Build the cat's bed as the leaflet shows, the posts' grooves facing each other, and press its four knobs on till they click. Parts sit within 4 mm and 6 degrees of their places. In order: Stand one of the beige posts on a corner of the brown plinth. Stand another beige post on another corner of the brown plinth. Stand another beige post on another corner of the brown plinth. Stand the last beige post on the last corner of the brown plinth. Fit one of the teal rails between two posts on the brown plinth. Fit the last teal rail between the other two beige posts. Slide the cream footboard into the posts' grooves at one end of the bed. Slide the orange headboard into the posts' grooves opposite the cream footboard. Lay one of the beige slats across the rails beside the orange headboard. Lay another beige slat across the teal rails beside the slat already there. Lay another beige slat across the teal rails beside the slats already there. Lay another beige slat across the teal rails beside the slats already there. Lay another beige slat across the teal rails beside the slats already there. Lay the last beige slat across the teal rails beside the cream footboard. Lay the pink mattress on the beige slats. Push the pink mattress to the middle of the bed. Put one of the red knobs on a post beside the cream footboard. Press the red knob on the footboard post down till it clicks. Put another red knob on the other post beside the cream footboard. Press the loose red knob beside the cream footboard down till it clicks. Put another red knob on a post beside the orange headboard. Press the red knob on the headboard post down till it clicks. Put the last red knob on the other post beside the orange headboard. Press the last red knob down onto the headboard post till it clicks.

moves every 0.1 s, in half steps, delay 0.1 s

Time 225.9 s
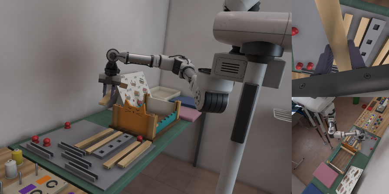C516 R465585531491600499599509514029e557534531

R604494575499430507500
R606496577497430508500
R606498577496432506500
R606508575496432506500
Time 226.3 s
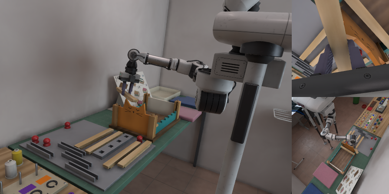C516 R485584546489599493582513556029e579540532

R601520570496434506500
R589542562495442504500
R570564548496454502500
R540594527498474501500
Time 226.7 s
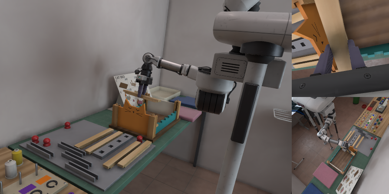C516 R504593559491598484551518584029e591548530

R512612508500490500500e511568495
R502606499e503560497
R499584498
R500544500
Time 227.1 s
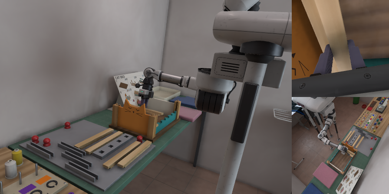C516 R506615561492598484547518586029e592560529

R500512500
hold
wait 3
R497498499
hold
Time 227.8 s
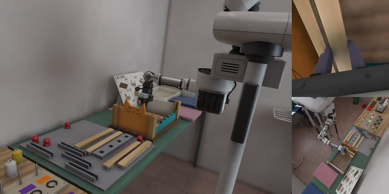C516 R506616560491598484547518586029e592561529

hold
hold
R503514501
R503526501
R500526500
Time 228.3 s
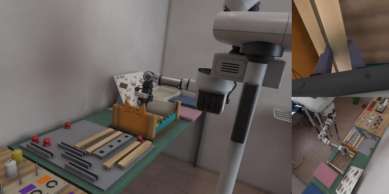C516 R506618561491598484547518586029e592562529

R500516500
R500510500
R501506502
R501504502
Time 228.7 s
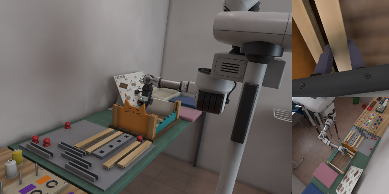C516 R506622561491598484547518586029e592564529

R501504502502500499500
R501506502511500495500
R500510500519500490500
R500510500521500489500
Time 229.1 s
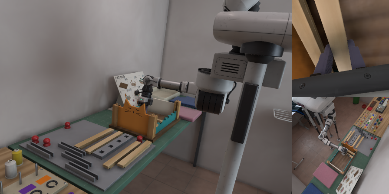C516 R506623561494599489548512587029e592562529

R500508500519500490500
R501504502
R500502500504500498500
hold
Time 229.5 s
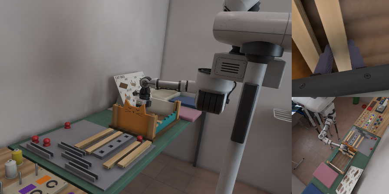C516 R506625561500600500548500588029e591560530

hold
R500500500500500500511
hold
hold
hold
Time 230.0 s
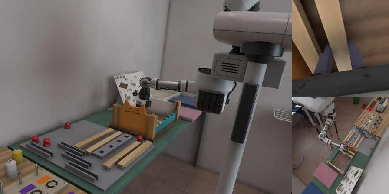C516 R506625561500600501548499588039e591560530

hold
hold
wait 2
R500476500
R498450501
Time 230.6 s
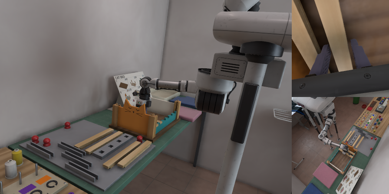C516 R506623561500600501548499588040e591559530

R489428505500506500500
R473418509500512500504
R442422518499526498500
R414434521499540498500
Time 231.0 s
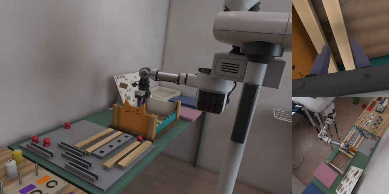C516 R500606563500600501557499582040e585551532

R392454517500552500500
R385470510500560500500
R388480491500566500500
R398488474502572499500e407500492
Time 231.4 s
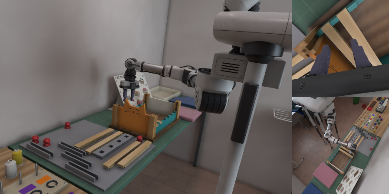C516 R473598564500600500590500544040e560546533

R414492452502574499500e431502490
R429494430503572501500
R448494409501570502500
R465500393500570500500
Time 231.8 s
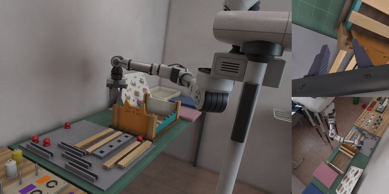C516 R460597550500600501600500498044e549546531

R481510384500566500500
R492522384500558500500
R501544406500544500500
R505568435500528500500
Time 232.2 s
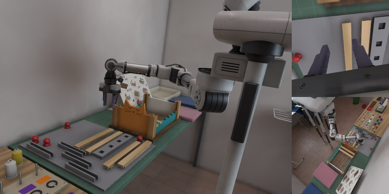C516 R458602526500600502590501457044e548547531

R503594466497514499500
R502608488
R501598497
R499574498
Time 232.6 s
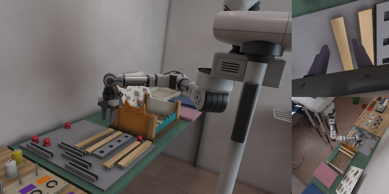C516 R458623522500600501588500452044e548557531

R500540500
hold
R501500502
hold
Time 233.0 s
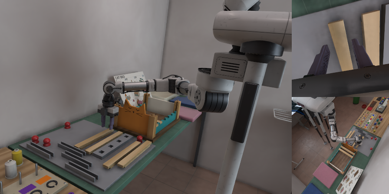C516 R458628522500600501588500452044e547560530

R498500494
R487494475e486508497
R473490453e469502494
R466488441e461496490
R465488437e455498486
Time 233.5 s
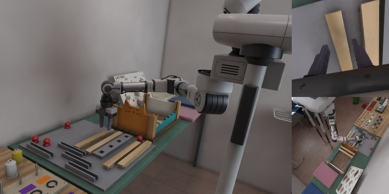C516 R454627515500600501588500452044e542560529

R465504439e459508485
R469520448e463512485
R481534467
R493540483
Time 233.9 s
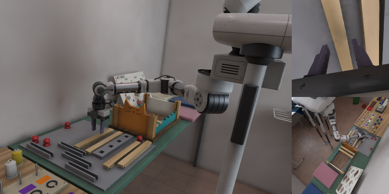C516 R447630503500600501588500452044e534562526

R498538494
R500532500
R500520500
hold
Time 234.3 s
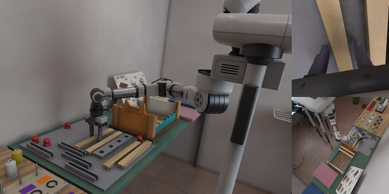C516 R447637502500600501588500452044e533566525

hold
R501500502501500502460
R501500502500500500460
R500500500500502500460
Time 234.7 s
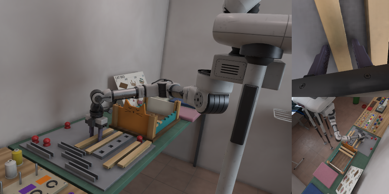C516 R447637502500600501588501452044e533566525

hold
R500500500500500500460
hold
hold
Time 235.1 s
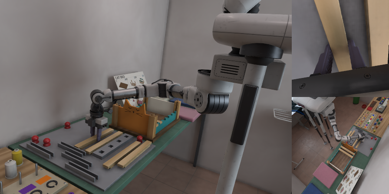C516 R447637502500600501587501451029e533566525

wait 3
R500472500
R500442500
R501412502
R501390502
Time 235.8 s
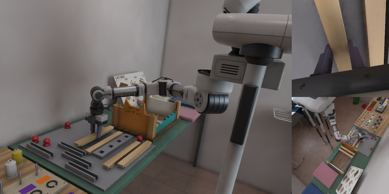C516 R447629502500600501587501451029e534560526

R498376501
R501372502500498500500
R510378513500492500500
R525390528501482502500
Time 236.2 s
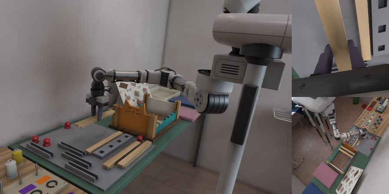C516 R447602502499600501588501453029e535546527

R549414553502466504500e559468516
R570438577502452506500e586486522
R582462591501444506500e603504523
R586478594501442506500
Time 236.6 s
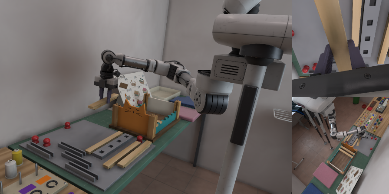C516 R459585516496600502598505480029e553542531

R586492596501440506500
R588498595499438507500
R588500595499438507500
R588498595499440507500
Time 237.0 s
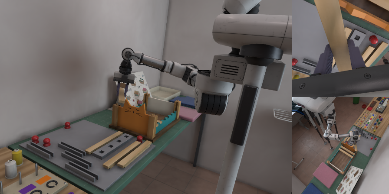C516 R478583536491600498596509525029e574547533

R587500593498440505500
R589506592496438506500e557498491
R589514592496438506500e550496490
R586524590496440506500
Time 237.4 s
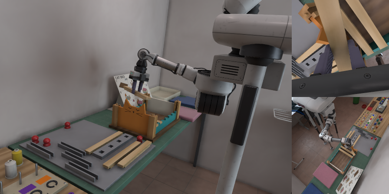C516 R498583557489599490575515564029e587548531

R573546575497450503500
R557568558499460503500
R534594533498476501500
R511612511
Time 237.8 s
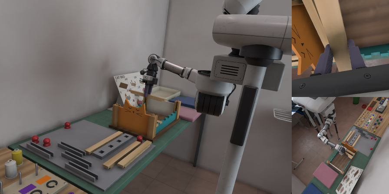C516 R513595572491598484549519585029e591556530

R500606500502498499500
R499582498
R499544498
R500514500
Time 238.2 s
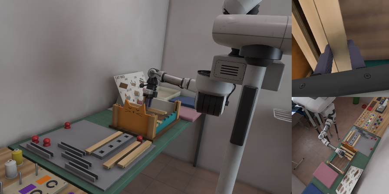C516 R513616573492598484547518586029e592564529

hold
hold
R498512501
R497524499
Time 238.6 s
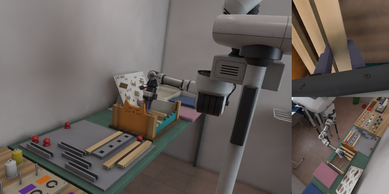C516 R513616573491598484547518586029e591565529

R499526498
R500516500
R501508502
R501506502
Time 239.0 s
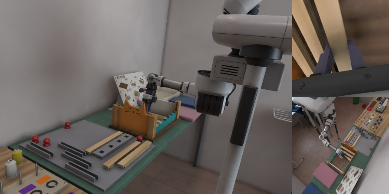C516 R513621573492598484547518586029e591567529

R501504502
R501504502502502499500
R501506502509500496500
R502510499518500490500
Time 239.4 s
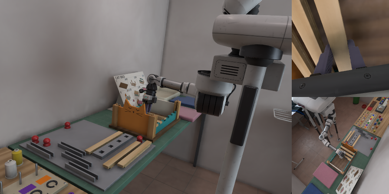C516 R513622573492599485548517586029e592567529

R502510499522500486500
R500508500521500489500
R498506501
R500502500504500498500
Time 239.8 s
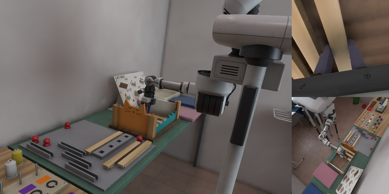C516 R513624573500600500548500588029e592565529

hold
hold
R500500500500500500511
hold
hold
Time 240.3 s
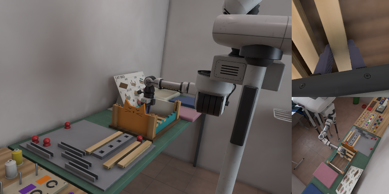C516 R513625573500600501548499588029e592564529

hold
hold
hold
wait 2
R500476500
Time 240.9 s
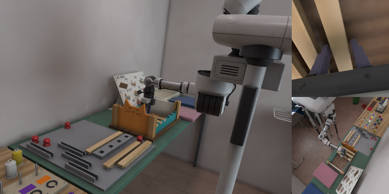C516 R513624573500600501548499588040e592564529

R502450499
R509426490500496500500e509470501
R518416477500488500495e525470494
R537422449500476500500e548466486
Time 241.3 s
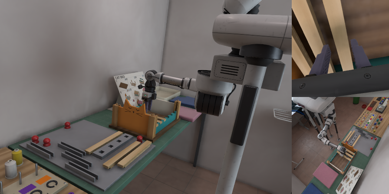C516 R515610571500600501545499590040e595558529

R552434424500466500500e572474474
R557454404497456499500
R553468395497450499500
R543482386497446499500e568486465
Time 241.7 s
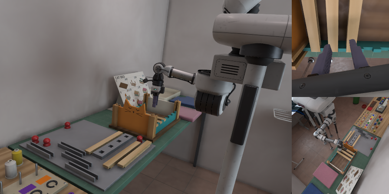C516 R528599548501600501510499599035e611554522

R527488380498442501500e553466467
R509492377498438501500e530472479
R491494376497434499500
R469496381497434499500
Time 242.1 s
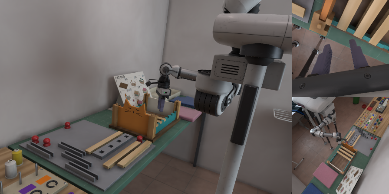C516 R529597525500600501470499595035e619550517

R450496387498436501500
R431496394498440501500
R418502404499444498500
R409512415499448498500
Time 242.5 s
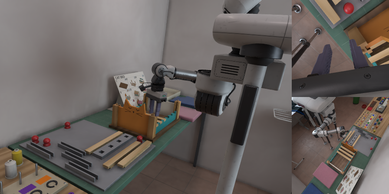C516 R516597502501600501431500572035e602548526

R409526424498454501500
R424546443498464501500
R444568461498474501500e422540516
R470592480
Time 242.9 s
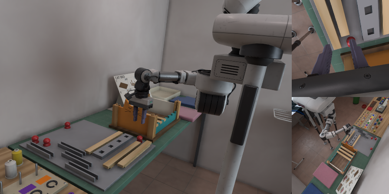C516 R499607490501600501413501550035e578551533

R489608494
R497598499501500502500
R499576498
R502540499
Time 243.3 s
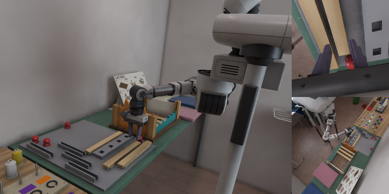C516 R498627489501600501412500548035e576562532

R503512501
hold
R500500500
R496498495
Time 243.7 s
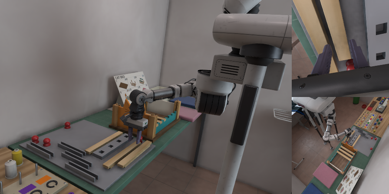C516 R498629489500600501413500548035e576562532

R484492472e466506501
R471488447e438508502
R462490431e419512499
R460496430
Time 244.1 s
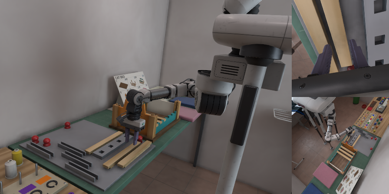C516 R492627479500600501413500548035e565564532

R468516446
R481534465
R490534482
R498524494
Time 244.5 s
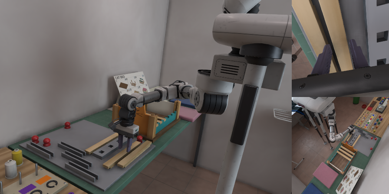C516 R487633470500600501413500549035e554568531

R499518498
R500516500
R500518500
R500516500
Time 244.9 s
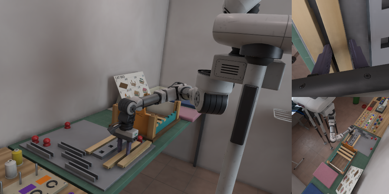C516 R487636470500600501413500548035e554569530

R500508500
hold
R500500500500500500465
hold
hold
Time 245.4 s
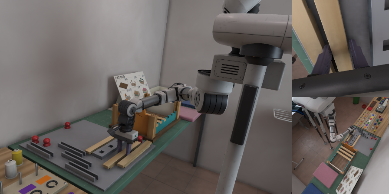C516 R487637470500600501413500548035e554570530

hold
hold
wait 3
R501476502
R501448502
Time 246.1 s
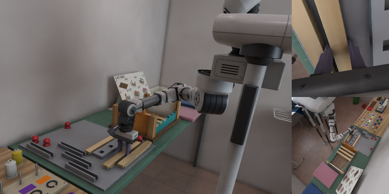C516 R487637470500600501413500548029e554569531

R500418500e498466505
R500398500e495456504
R498384501e496446506
R500380504e497440503
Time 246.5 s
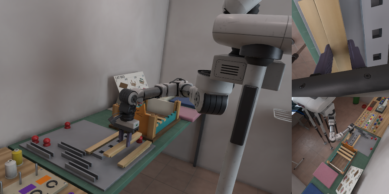C516 R487618470500600501413499549029e553559532

R505384517500506500500e510444504
R509394537500514500500
R518416568501526502500e569434503
R525438596503538503500e598434502
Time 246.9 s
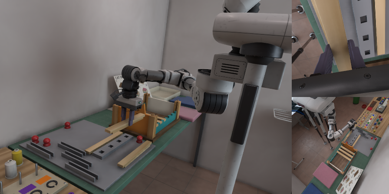C516 R489593476499600501416499555029e561546533

R531460613504544505500e604462495
R531476619504546505500
R532488621505548502500
R533492623505548502500
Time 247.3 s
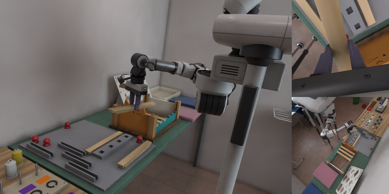C516 R495586500497600504439495579029e582541531

R534494622505546502500
R534496622507546501500
R535498624507548501500
R534498622507548501500
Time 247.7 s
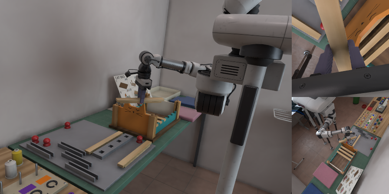C516 R503584527498600509471491595029e595540528

R534496622507548501500
R534496622509548501500
R534500622508548499500e500498500
R534504622508546499500e491502504
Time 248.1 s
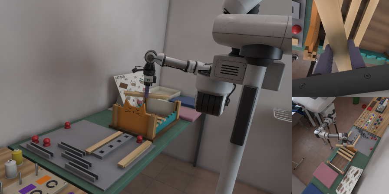C516 R511583554501599514507486599029e598539527

R534516620506546498500
R533528614506544498500
R526548593506536498500
R517570567506526498500
